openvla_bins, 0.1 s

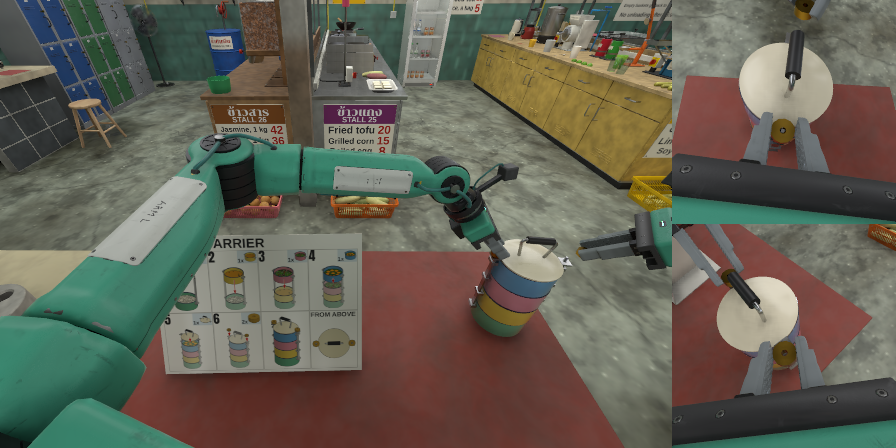R 488 49 557, -56 28 78, 60 -50 62, 24. L 336 48 591, 70 61 37, -14 63 -77, 25. Base. Camera 644, 0 -78 -63

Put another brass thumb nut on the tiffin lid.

125 128 131 128 128 128 0 128 128 128 128 128 128 0 128 128 128
